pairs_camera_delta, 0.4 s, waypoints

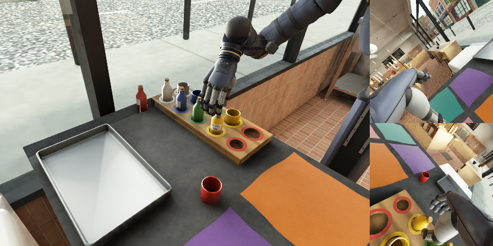R 105 -45 671, -4 80 60, -47 52 -71, 48, tips 14 15 124, 21 78 125, 4 78 125, -13 79 122, -28 81 109. L 419 31 249, -41 83 37, 77 10 63, 96, tips 15 12 123, 21 -106 124, 4 -106 125, -13 -107 122, -28 -104 102. Base. Camera 479, 4 -80 -60

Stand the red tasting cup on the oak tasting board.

R: position x=-9 y=+10 z=-65 rotation rx=+0.0 ry=+0.1 rz=-0.1 grip=+9 thumb thumb_x=+1 thumb_y=-5 thumb_z=+0 index index_x=+0 index_y=+5 index_z=+0 middle middle_x=+0 middle_y=+5 middle_z=+0 ring ring_x=+0 ring_y=+5 ring_z=+0 little little_x=+0 little_y=+5 little_z=+0 | L: position x=+0 y=+0 z=+0
